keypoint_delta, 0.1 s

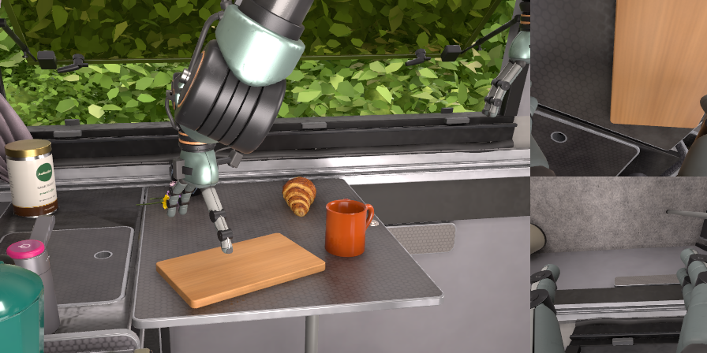R 512 234 1159, 0 100 0, -99 0 -15, 126, tips 0 -75 146, 12 74 147, -12 74 147. L -110 402 933, -1 100 0, 54 0 -84, 126, tips 0 93 133, 12 -92 134, -12 -92 134. Camera 1207, 0 31 95, 100 0 0

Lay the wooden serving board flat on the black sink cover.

R500500500500500499500500500 L508504485500500499502501501t500500500i500500500m500500500
